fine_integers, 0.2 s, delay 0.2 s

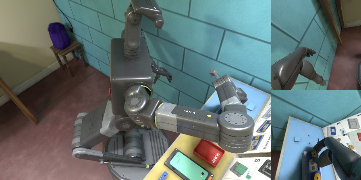R 512 -96 846, 0 0 -100, 98 21 0, 11, tips 9 32 124, 24 59 126, 7 58 126, -10 42 56, -21 41 51. L 238 324 611, 0 0 -100, -100 0 0, 96, tips 15 12 123, 21 -106 124, 4 -106 125, -13 -107 122, -28 -104 102. Base. Camera 51 -672 1688, -1 66 -75, 99 -8 -9
51222,-9604,84581,19694,24422,-11,1119,926,3214,12377,2427,5907,12557,679,5759,12554,-990,4214,5625,-2117,4096,5124,23831,32431,61081,22214,-22187,-1,9600,1501,1202,12307,2111,-10568,12423,398,-10622,12529,-1256,-10689,12155,-2816,-10437,10222,0,0,0

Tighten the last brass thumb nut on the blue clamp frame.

51045,-9259,84533,19682,24514,-60,1661,1053,2957,12321,2349,6295,12494,870,6188,12476,-991,4107,5730,-2076,4026,5195,23831,32458,61057,22208,-22183,20,9600,1502,1198,12309,2111,-10565,12424,398,-10618,12530,-1256,-10691,12154,-2816,-10435,10223,-2,14,7
